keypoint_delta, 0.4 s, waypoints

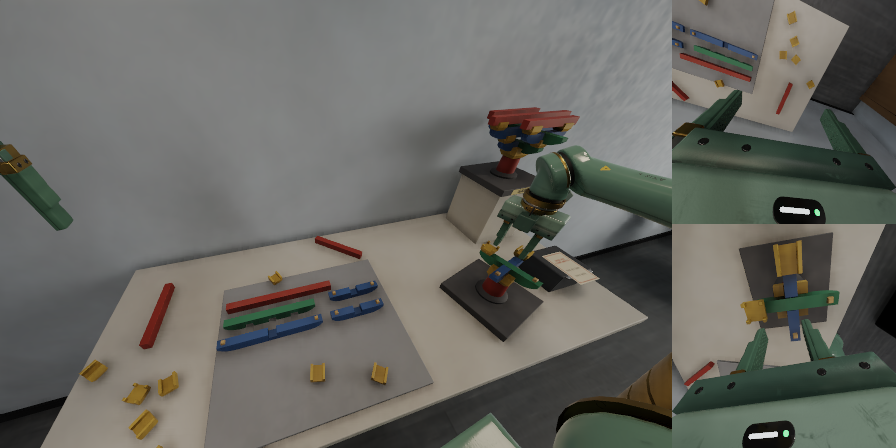R 442 394 410, 0 100 0, 60 0 -80, 48. L -389 160 193, 0 100 0, -92 0 -39, 110. Base. Head -23 38. Camera 599, 0 62 79, 100 0 0

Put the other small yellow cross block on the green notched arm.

R367519453492501491507500504 L500500500 B500500500
